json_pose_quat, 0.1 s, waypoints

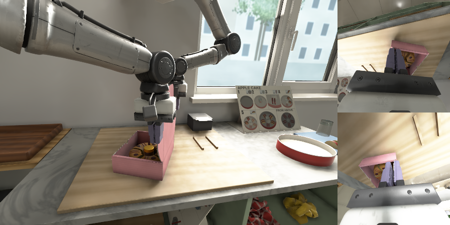R 8 -164 198, -3 -2 -100, -85 -52 4, 6. L -154 107 197, -4 -2 -100, 86 51 -4, 3. Base. Camera -425 363 378, 64 -71 -29, -74 -68 3
{"right": {"position": [0.008, -0.164, 0.198], "rotation": [0.017, 0.871, -0.491, -0.008], "gripper": 0.006}, "left": {"position": [-0.154, 0.107, 0.197], "rotation": [0.012, -0.494, -0.869, 0.016], "gripper": 0.003}, "base": [0.000, 0.000, 0.000]}

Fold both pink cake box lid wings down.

{"right": {"position": [0.012, -0.160, 0.198], "rotation": [0.014, 0.888, -0.460, -0.011], "gripper": 0.003}, "left": {"position": [-0.150, 0.111, 0.197], "rotation": [0.012, -0.528, -0.849, 0.016]}}
